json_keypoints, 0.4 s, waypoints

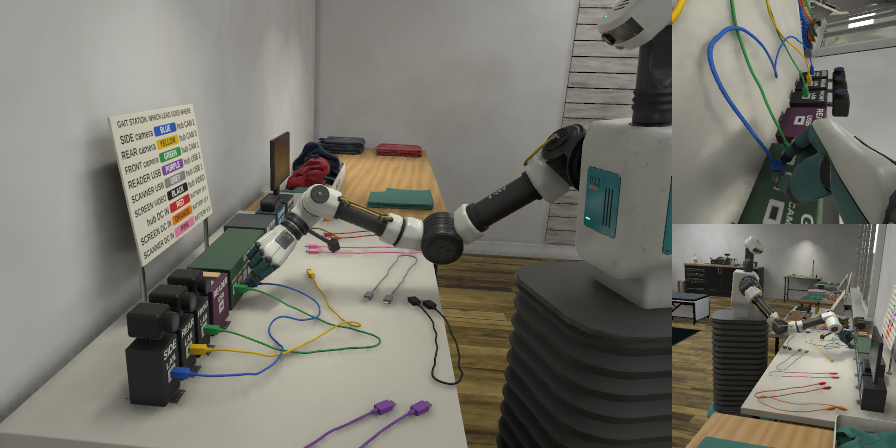R 678 -362 850, 65 -16 -75, 27 96 2, 0, tips 15 36 124, 16 56 125, 6 45 62, -10 43 55, -22 42 51. Base. Camera 675 781 1325, -15 -95 -28, -99 15 2
{"arm": {"points": [600.9, -342.3, 940.0, 675.7, -371.4, 850.2, 681.0, -352.1, 850.6], "thumb": [15.3, 36.3, 123.6], "index": [16.5, 56.4, 125.4], "middle": [6.4, 45.1, 62.4], "ring": [-10.2, 43.2, 55.4], "little": [-21.8, 41.6, 50.6]}, "base": [0.0, 0.0, 0.000]}

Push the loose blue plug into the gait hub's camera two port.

{"arm": {"points": [595.9, -340.9, 939.7, 670.9, -369.9, 850.0, 676.2, -350.6, 850.4], "thumb": [16.4, 47.6, 120.4], "index": [18.8, 42.5, 120.5], "middle": [6.3, 43.9, 63.5], "ring": [-10.5, 43.2, 55.4], "little": [-21.1, 40.9, 51.4]}}
